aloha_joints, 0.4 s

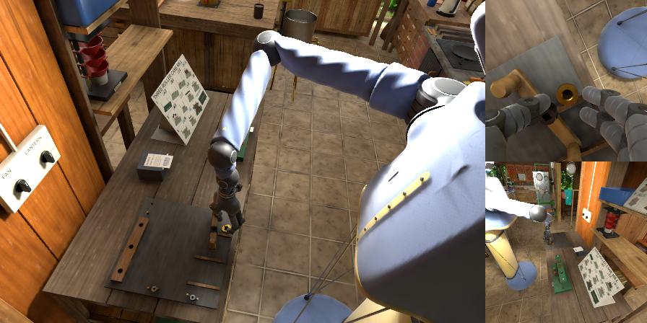R joints 86 27 -116 114 -65 -13 16, 588 -70 70, -2 2 -100, -93 37 3, 40, tips 0 -32 177, 15 31 178, -15 30 178. Torso joints 901. Base. Camera 396 560 1116, 16 -67 -73, -95 -31 7
[1.505, 0.475, -2.022, 1.997, -1.135, -0.226, 0.287, 0.26, 0.000, -0.032, 0.177, 0.015, 0.031, 0.178, -0.015, 0.030, 0.178, 0.901, 0.000, 0.000, 0.000]

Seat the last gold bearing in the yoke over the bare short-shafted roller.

[1.469, 0.471, -2.034, 1.970, -1.114, -0.254, 0.263, 0.26, 0.000, -0.032, 0.177, 0.015, 0.031, 0.178, -0.015, 0.030, 0.178, 0.901, 0.000, 0.000, 0.000]
